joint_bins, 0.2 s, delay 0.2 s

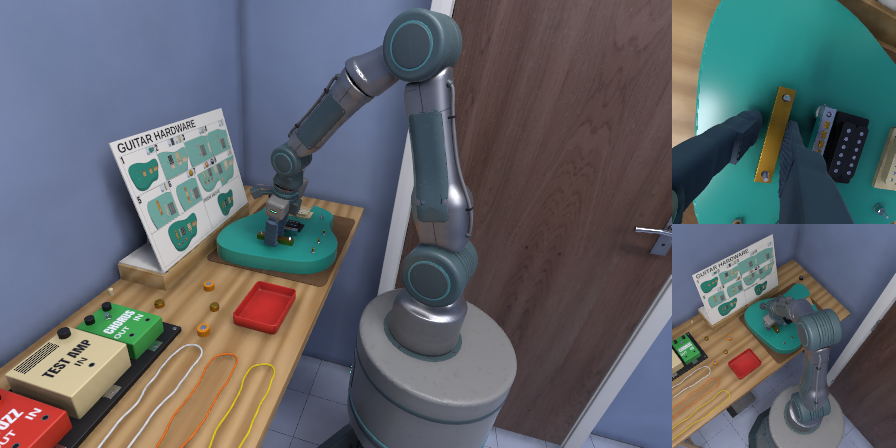R joints 14 12 128 -10 26 169, 465 -128 59, 21 -13 -97, 7 -99 15, 26. Torso joints 99. Base. Camera 58 655 575, 26 -84 -47, -94 -34 9

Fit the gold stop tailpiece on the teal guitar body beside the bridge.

126 120 126 131 137 120 74 128 128 128 128
